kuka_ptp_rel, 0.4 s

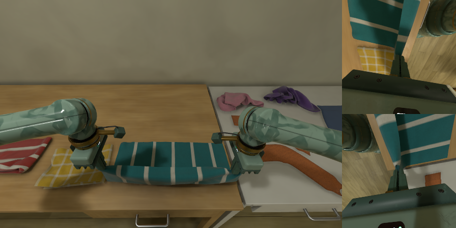R joints 63 52 -74 124 111 -116 18, 355 -210 935, -8 0 -100, 100 -1 -8, 3. L joints 76 55 -84 125 114 -109 15, 357 221 959, -8 0 -100, -100 -1 8, 1. Torso joints 369. Base. Head 0 45. Camera 136 0 1408, 71 0 -71, 0 -100 0

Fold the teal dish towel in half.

R: PTP_REL {A1 1.69, A2 -8.10, A3 0.03, A4 -21.21, A5 5.53, A6 -2.13, A7 -11.51}
R: GRIP(3.2)
L: PTP_REL {A1 -1.09, A2 -9.22, A3 0.23, A4 -22.62, A5 4.92, A6 -1.80, A7 -12.52}
L: GRIP(1.8)
